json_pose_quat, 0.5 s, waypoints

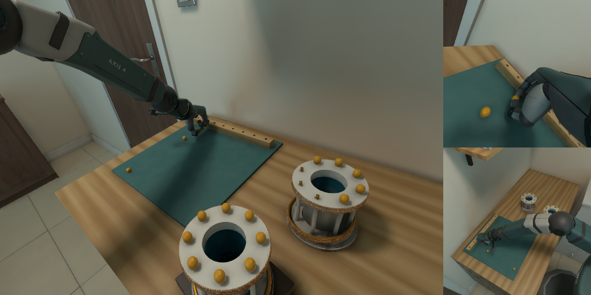R 732 271 20, 13 5 -99, 93 35 14, 2, tips 18 33 106, 18 57 108, 6 44 69. Base. Camera 403 -362 425, 44 70 -57, 79 -61 -13
{"arm": {"position": [0.732, 0.271, 0.020], "rotation": [0.040, 0.567, 0.821, 0.057], "gripper": 0.002, "thumb": [0.018, 0.033, 0.106], "index": [0.018, 0.057, 0.108], "middle": [0.006, 0.044, 0.069]}, "base": [0.000, 0.000, 0.000]}

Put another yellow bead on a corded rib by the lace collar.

{"arm": {"position": [0.726, 0.172, 0.073], "rotation": [0.045, 0.618, 0.783, 0.056], "gripper": 0.000, "thumb": [0.018, 0.034, 0.106], "index": [0.019, 0.054, 0.107]}}
